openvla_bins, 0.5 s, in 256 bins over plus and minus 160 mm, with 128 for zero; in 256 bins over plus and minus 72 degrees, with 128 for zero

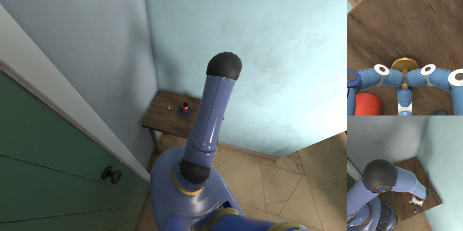R 245 29 859, 0 59 81, -99 8 -6, 4, tips 0 -10 134, 8 5 134, -9 5 134. Base. Camera 1545, 0 -59 -81

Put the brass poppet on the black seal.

125 115 114 128 128 128 0 128 130 127 126 127 127 131 127 126 128 128 128
